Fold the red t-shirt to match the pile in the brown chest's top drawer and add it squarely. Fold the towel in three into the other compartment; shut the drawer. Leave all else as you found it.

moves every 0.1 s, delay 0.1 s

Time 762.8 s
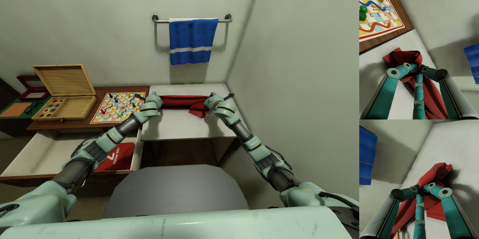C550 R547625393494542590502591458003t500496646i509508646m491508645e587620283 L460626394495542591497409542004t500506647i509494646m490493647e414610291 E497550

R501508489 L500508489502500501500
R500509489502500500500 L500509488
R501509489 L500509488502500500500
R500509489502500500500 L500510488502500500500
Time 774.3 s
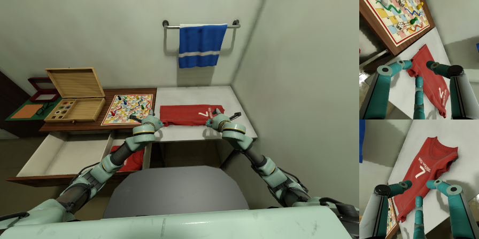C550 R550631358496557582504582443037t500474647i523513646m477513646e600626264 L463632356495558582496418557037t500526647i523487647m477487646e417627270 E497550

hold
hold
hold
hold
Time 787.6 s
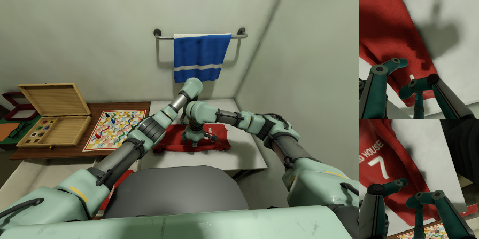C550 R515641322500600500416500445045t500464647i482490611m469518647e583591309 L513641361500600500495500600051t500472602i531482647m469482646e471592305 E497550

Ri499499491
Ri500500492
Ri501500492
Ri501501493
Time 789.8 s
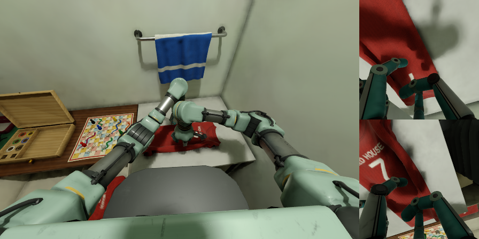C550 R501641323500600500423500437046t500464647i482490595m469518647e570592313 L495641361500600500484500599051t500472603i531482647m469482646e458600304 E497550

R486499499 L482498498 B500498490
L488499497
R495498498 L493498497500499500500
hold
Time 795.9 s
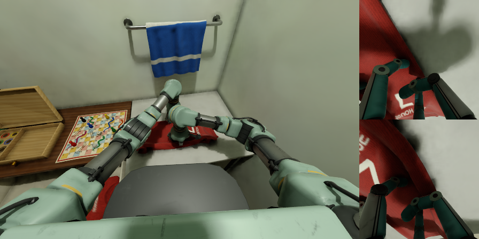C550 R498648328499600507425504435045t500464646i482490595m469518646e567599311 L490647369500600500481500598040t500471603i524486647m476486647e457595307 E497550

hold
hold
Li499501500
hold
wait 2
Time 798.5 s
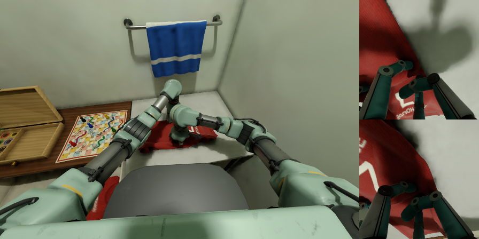C550 R498648329494600506424500434024t500484641i482490595m479511647e568600309 L490647369500600500481500598035t500471603i520489647m479489646e457596307 E497550

R501502503498500506500 L500501495
R500502503498500506500 L500501495
R500502503498500506500 L500501494
R500502502499500506500
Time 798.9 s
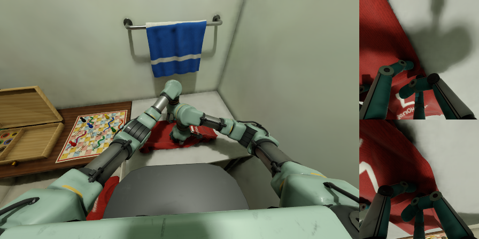C550 R497648330487599504425493434023t500484641i482490595m481512646e571603307 L490647368500600500481500598033t500472603i520490646m480489646e457597306 E497550

hold
hold
L499502497
R500501500
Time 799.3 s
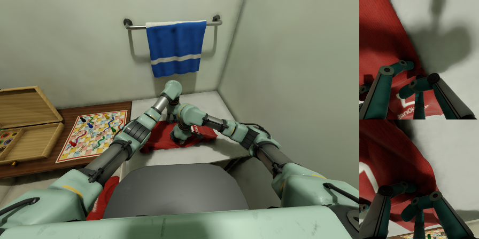C550 R497648330484599504425490434023t500484641i482490595m482512646e572604306 L490647368500600500481500598033t500471603i519490646m480490646e456597306 E497550

hold
hold
hold
Li491504501m509504501
Li485507496m515507496
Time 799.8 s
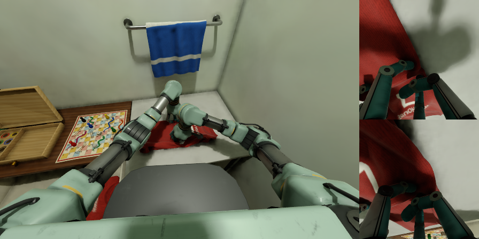C550 R497648330483599504425490434023t500484640i482490595m482512646e572604306 L490647368500600500481500598031t500471603i518491646m482491646e456597306 E497550

L499502498500500501500i484508494m515508495
Li484508492m516508492
hold
hold
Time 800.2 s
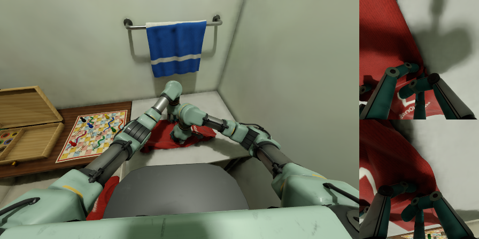C550 R497648330483599504425490434023t500484640i482490595m481512646e572604306 L490648367500600500481500598016t500472603i510497644m491499643e457597306 E497550

hold
hold
hold
Rt500519497m512492498
Lt500500499
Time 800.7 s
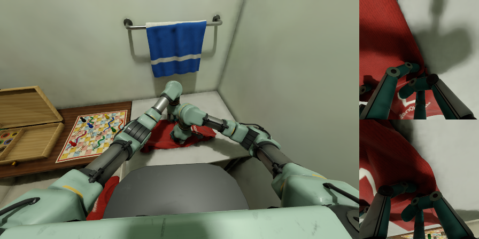C550 R497648330483599504425490434019t500489640i482490595m482511646e572604306 L490648368499600500481500598016t500472603i510497644m490499643e457597306 E497550

Rm513492497 Lt500500498
Rt500505499m513493495
hold
R500502498499500499500 Lt500500501
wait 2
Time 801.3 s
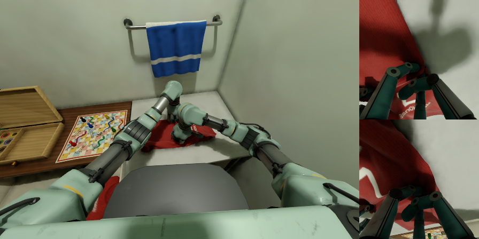C550 R497648331483599504425490435007t500500640i482490595m488507647e572604306 L490648367499600500481500598016t500471601i510497644m491499643e457597306 E497550

Lt500500501
hold
hold
Lt500500499
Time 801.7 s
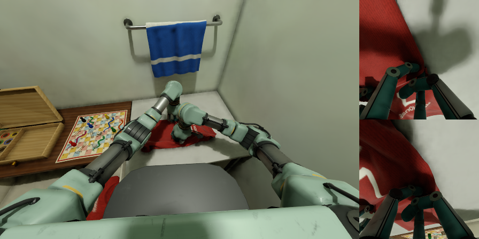C550 R497648331484599504425490435007t500500640i482490595m488507647e572604306 L490648367499600500481500598016t500471601i510497644m491499643e457597306 E497550

Lt500500498
hold
L499499498
R500500498 L499497498t500500501
R500498498 L499495498
R500495499 L499493498t500500502
R500493499 L499491498t500500501
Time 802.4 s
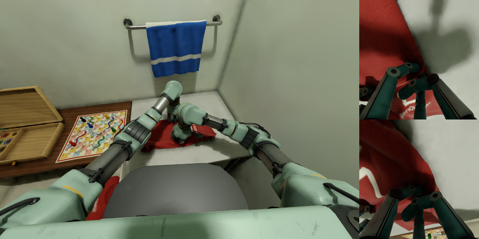C550 R497648330484599504425490435007t500500640i482490595m488507647e572603306 L490647367499600500481500598016t500471602i509498644m490500644e457597306 E497550

R500491499 L499490498
R500491499 L499490498
R500490499 L499489497t500500499
R500490500 L499490497
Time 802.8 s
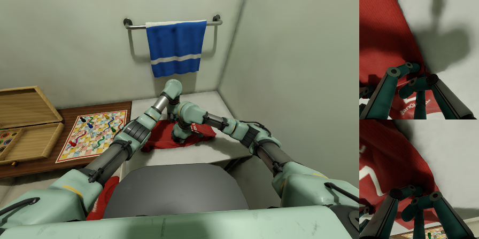C550 R497646330484599503425490435007t500500640i482490595m488507647e572601307 L490645367499600500481500598016t500471602i509498644m491500644e456597306 E497550

R499490500 L499490497
R499491499 L499491497
R499493499 L500492498
Lt500500501
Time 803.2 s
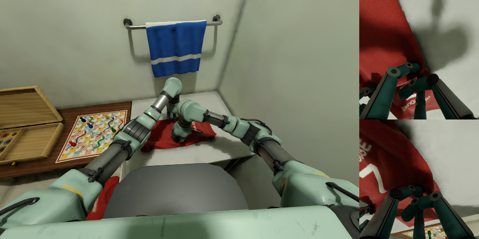C550 R497643330484599503425490435007t500500640i482490595m488507647e572599308 L490643367499600500481500598016t500471602i509498644m491500643e456597306 E497550

hold
hold
hold
hold
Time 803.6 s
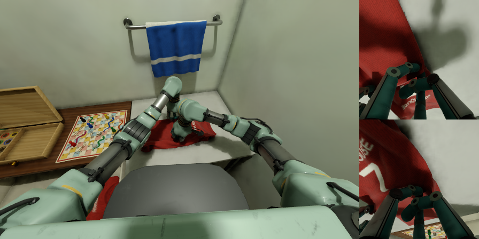C550 R497643330484599503425490435007t500500640i482490595m488507647e572599309 L490642367499600500481500598016t500471603i509498644m491500643e456596306 E497550

Lt500500499
R500498499500499500500t500491505i505503522m500500499
R500496498501496499500t500474506i532519548m492504499 L499499498
R500493498503493498500t500462505i539523544m482510499 L499500498
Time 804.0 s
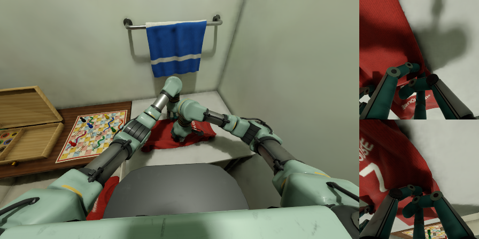C550 R497643330484599503426490434009t500489644i488493619m488507646e572599309 L490642367499600500481500598016t500471602i509498644m491500643e457596306 E497550

R500490497504490497500t500469502i537521525m480512500 L499501498
R499489497504489497500t500487501i527515510m487508501 L499502498t500500501
R499489497504488497500t500499500 L499502498
R499489497504488497500t500503499i508505502 L499502498
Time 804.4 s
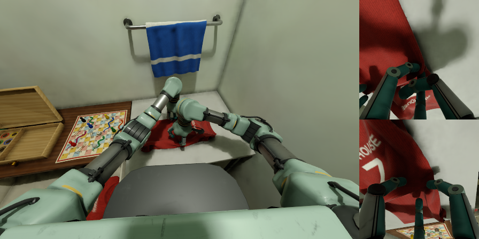C550 R498640330487599506433495426054t500463647i528516646m469518647e572597310 L490643367499600500481500598016t500471602i509498644m491500643e456597306 E497550

R500489497504488497500 L499501498
R500489497504488496500 L499501498
R500492497504485496500e495497503 L499501498t500500499
R499495498503483496500e494501501 L499501498t500501498
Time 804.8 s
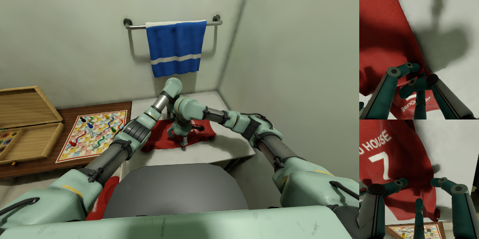C550 R498637329489599508443501418055t500464646i531518647m469518647e571594312 L490644367499600500481500598016t500471602i509498644m490500643e456597306 E497550

R499498498502481496500 L499501498
R499499499502480496500
R500500499502479496500 L499500498t500500501
R500500499502479496500 L499500498
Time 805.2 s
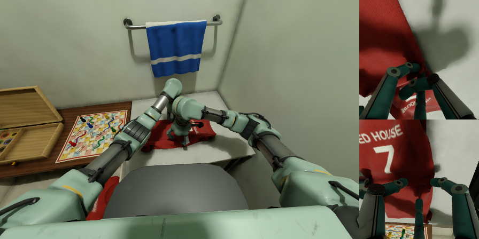C550 R498637329491599509462505408055t500464646i531518647m469518647e570595312 L490645367499600500481500598015t500472601i509498644m490500643e456597306 E497550

R499500499502479496500 L499501498t500499502
R499499499502479495500
R499499499502479495500 L500501498
R499499499502479495500e493504499
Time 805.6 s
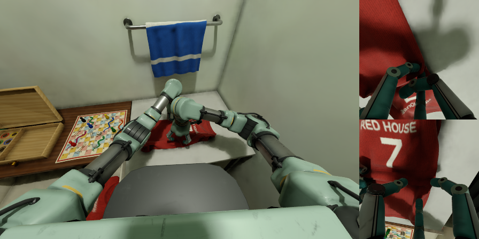C550 R498637329494599509484508402055t500464646i531518647m469518647e568594312 L490645367499600500481500598016t500471603i509498644m490500643e456597306 E497550

R500500499502479496500 L500501498t500500498
R500500499502479496500
R500500499502479496500 L499500498
R499499498502480496500 L499500498
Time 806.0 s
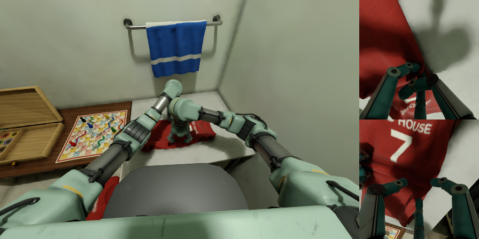C550 R498638329496599510506510401055t500464646i531518647m469518647e567596312 L490646367499600500481500598016t500471601i509498644m490500643e456598305 E497550

R499499498501486497500 Lt500500501
hold
hold
hold
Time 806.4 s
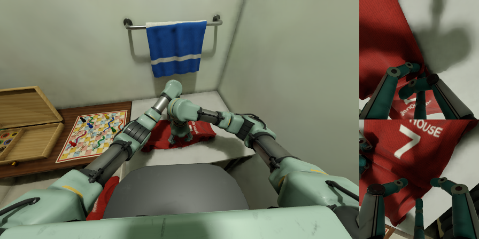C550 R498638329498599510519510402055t500464646i531518647m469518647e566596312 L490646367499600500481500598016t500471602i509498644m490500643e456598305 E497550

hold
Rt500510501
Rt500514503 Lt500500499
Rt500525493 Lt500501499
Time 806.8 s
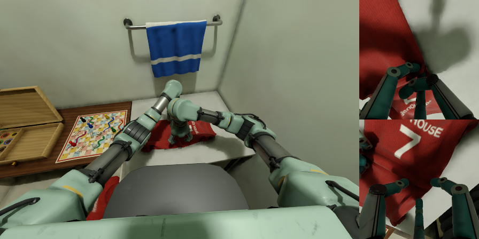C550 R498638329498599510519510402050t500473648i531518647m469518647e566596312 L490646367499600500481500598016t500471602i509498644m490500643e456598305 E497550

Rt500533482
Rt500532477
Rt500525479 Lt500500501
Rt500519482
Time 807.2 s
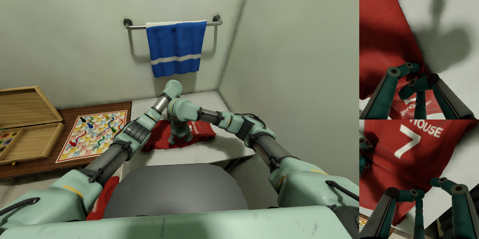C550 R498638329498599510519510402039t500511625i531518647m469518647e566596312 L490646367499600500481500598016t500472601i509498644m490500643e456598305 E497550

Rt500516484
Rt500511483
hold
Rt500502493
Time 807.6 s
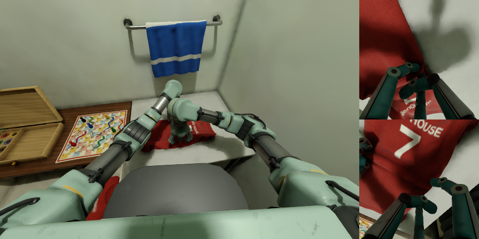C550 R498638329498599510519510402050t500528605i531518647m469518647e566596312 L490646367499600500481500598016t500472602i509498644m490500643e456598305 E497550

Rt500500495 Lt500500499
hold
hold
R499501502501499500500
R498504504
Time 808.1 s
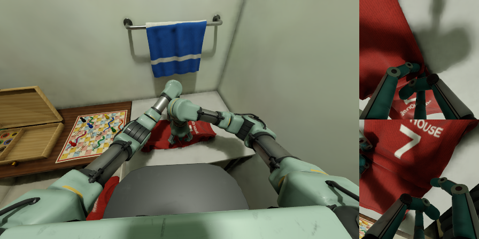C550 R498638329498599510519510402050t500528600i531518647m469518647e566596312 L490646367499600500481500598016t500472601i509498644m490500643e456598305 E497550

R497507506t500500501 Lt500500501
R497507506501500500500
R497507506t500500501
R497508506502500500500t500500502
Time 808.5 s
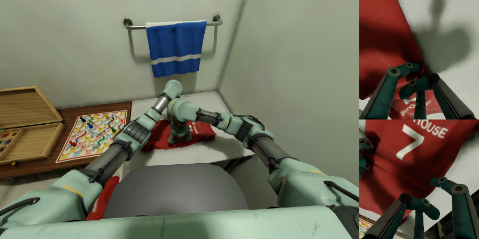C550 R497640331498599511519511403050t500528600i531518647m469518647e565598311 L490646367499600500481500598016t500472602i509498644m490500643e456598305 E497550

R498508504
R498509502 Lt500500499
R499509501
R499509499e496512493
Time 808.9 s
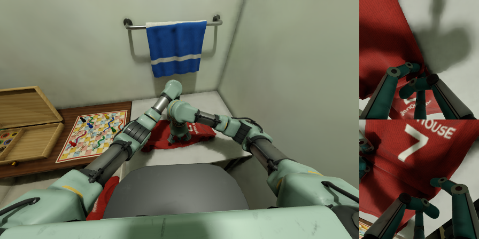C550 R496643333498599512519513403050t500528602i531518647m469518647e564601309 L490646367499600500481500598016t500472601i509498644m490500643e456598305 E497550

R500506499
R500503499
R500501499 Lt500500501
hold
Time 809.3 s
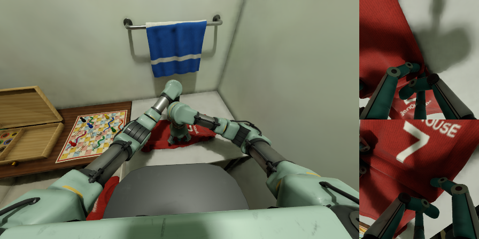C550 R496645333497599512519513403050t500528602i531518647m469518647e564603308 L490646367499600500481500598016t500472601i509498644m490500643e456598305 E497550

hold
hold
hold
R500500499 Lt500500499
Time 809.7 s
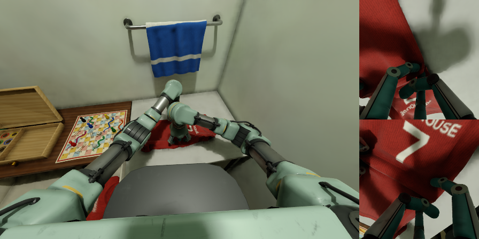C550 R496645333497599512519513403050t500528602i531518647m469518647e564603308 L490646367499600500481500598016t500472602i509498644m490500643e456598305 E497550

R500501499
R500502499
R499502499
R499502499
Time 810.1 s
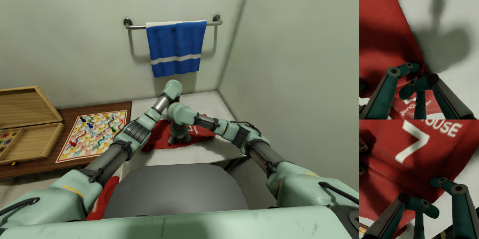C550 R496646333498599512519513403050t500528602i531518646m469518647e564604308 L490646367499600500481500598016t500472601i509498644m490500643e456598305 E497550

R499503499 Lt500500501
R500503500
R500503500
hold
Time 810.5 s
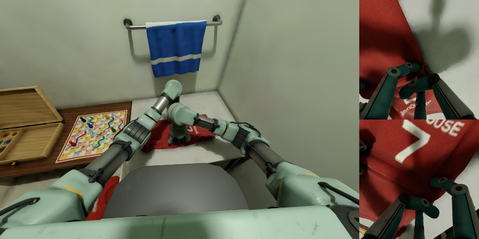C550 R496647333497599512519513403050t500528602i531518646m470518646e563604308 L490646367499600500481500598016t500472602i509498644m490500643e456598306 E497550

R500502499
R500501499 Lt500500499
hold
R500502499500500499500 Lt500500499
hold
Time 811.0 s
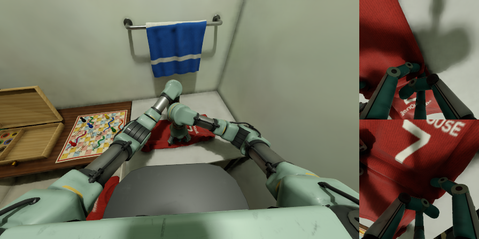C550 R496647333497599512520512403050t500528602i531518646m470518646e563604308 L490646367499600500481500598016t500472601i509498644m490500643e456598306 E497550

Lt500500501
hold
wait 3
Ri491495500m509494500
Ri488493500m512493500 Lt500500499
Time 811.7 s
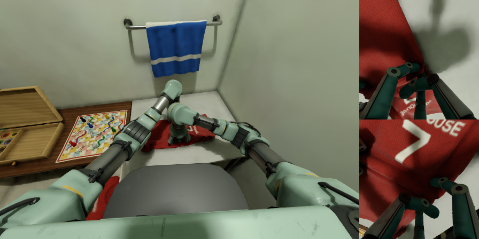C550 R496647333498599512520512403050t500528602i531518646m470518646e563604308 L490646367499600500481500598016t500472602i509498644m490500643e456598306 E497550

Ri489493500
Ri493496500
hold
hold
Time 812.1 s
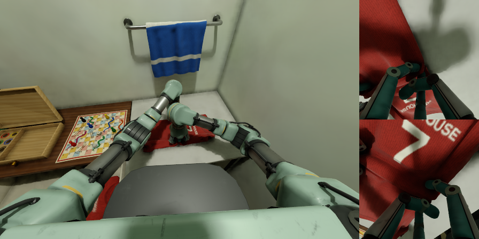C550 R496647333498599512520512403033t500528602i520511646m480511646e563604308 L490646367499600500481500598016t500472601i509498644m490500643e456598306 E497550

Lt500500501
hold
hold
R501501498
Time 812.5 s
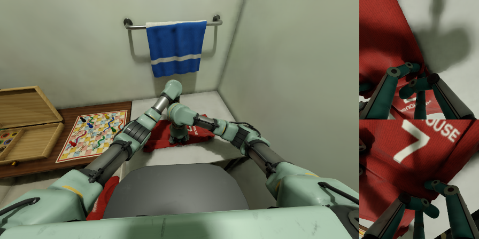C550 R496647333498599512520512403032t500528602i519510646m481510646e563604308 L490646367499600500481500598016t500472602i509498644m490500643e456598306 E497550

R501501496
R501502495 Lt500500499
R501502494
R502502493m501501501 Lt500500499
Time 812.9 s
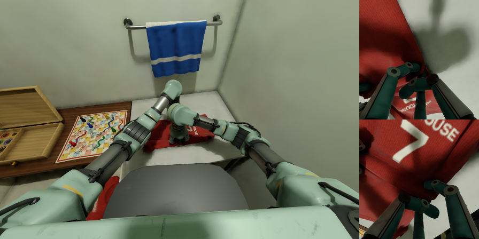C550 R496647333498599512519513403031t500528602i519509646m481509646e563604307 L490646367499600500481500598016t500472601i509498644m490500643e456598306 E497550

R502502492
R502503493 Lt500500501
hold
hold
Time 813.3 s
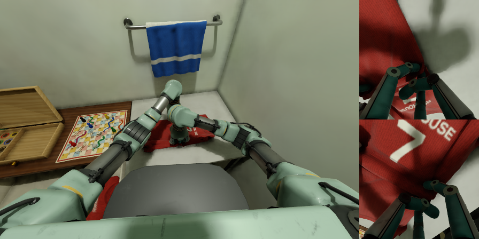C550 R497647331498599513520513403029t500528602i518509646m482507646e564604307 L490646367499600500481500598016t500472602i509498644m490500643e456598306 E497550

R500502497
hold
hold
Lt500500499
hold
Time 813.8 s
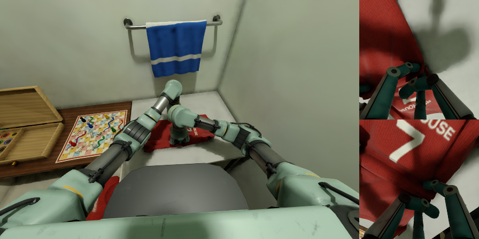C550 R497647331498599513519513403028t500528602i518508646m483507645e564604307 L490646367499600500481500598016t500472601i509498644m490500643e456598306 E497550

hold
Ri486494496m516494495
Ri485493495
Ri485493494m515494494 Lt500500501
Ri486494494m512495494
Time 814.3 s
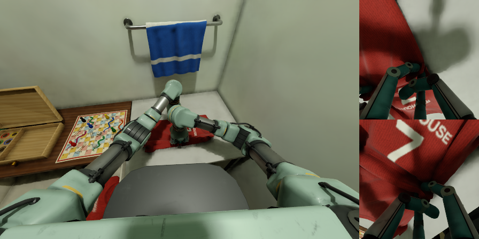C550 R497648331498599512520512403017t500528602i511504644m490503644e564604307 L490646367499600500481500598016t500472601i509498644m490500643e456598306 E497550

hold
Rm512498495
hold
Lt500500499
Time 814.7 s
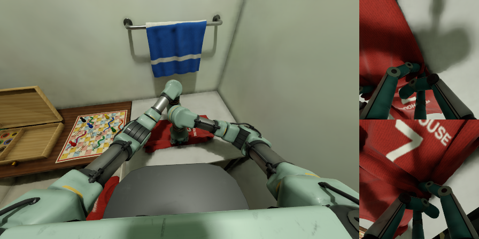C550 R497648331498599512520512403016t500528602i510501644m490500644e564604307 L490646367499600500481500598016t500472602i509498644m490500643e456598306 E497550

Rt500500499
Lt500500499
Rt500500499
Lt500500501
hold
Rt500500501
Ri488498494
Rt500500501
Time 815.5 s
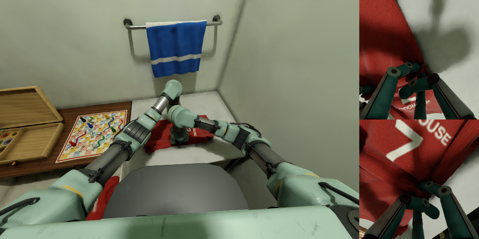C550 R497648331498599512520512403016t500528602i510501644m490500644e564604307 L490646367499600500481500598016t500472602i509498644m490500643e456598306 E497550

hold
Lt500500499
Rt500500499
hold
Rt500500499
hold
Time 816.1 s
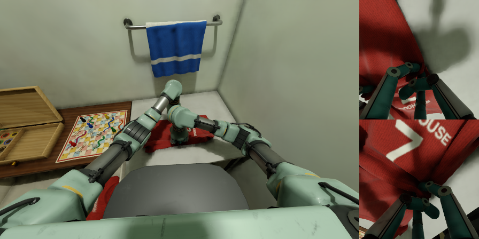C550 R497648331498599512520512403016t500528601i510501644m490500644e564604307 L490646367499600500481500598016t500472602i509498644m490500643e456598306 E497550

Lt500500501
Rt500500501
R500499499 L499497498
R500496498t500500501 L499495498
R501493498 L499492498
R501490498 L499490498t500500499
R501489498t500500499 L500489498
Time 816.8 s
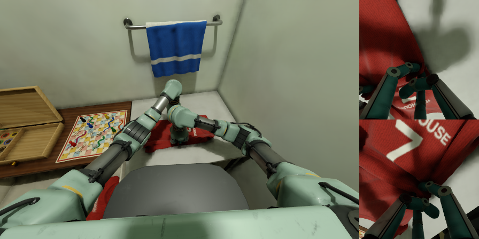C550 R497647330498599512520512403016t500528602i510501644m490500644e565603308 L490645367499600500481500598016t500472602i509498644m490500643e456597306 E497550

R500488498 L500489498
R500488497 L500489498
R500488497 L499489498
R501488497 L499489498t500500501
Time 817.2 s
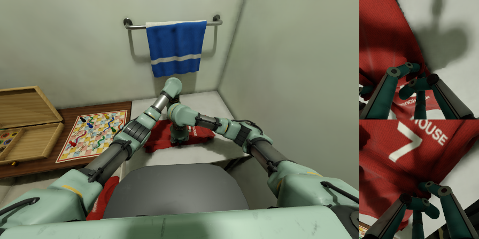C550 R497644330498599512520512403016t500528601i510501644m490500644e565601309 L490643367499600500481500598016t500472601i509498644m490500643e456597306 E497550

R501488498t500500501 L499489498
R501489498 L499489498
R500488498 L500489498
R500488498 L500489497
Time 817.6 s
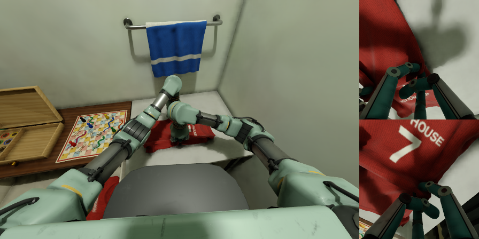C550 R497641330498599512520512403016t500528602i510501644m490500644e566598311 L490640367499600500481500598016t500472602i509498644m490500643e456596306 E497550

R500488497 L500489498t500500499
R500490497t500500499 L499491498
L499493498t500500499
hold
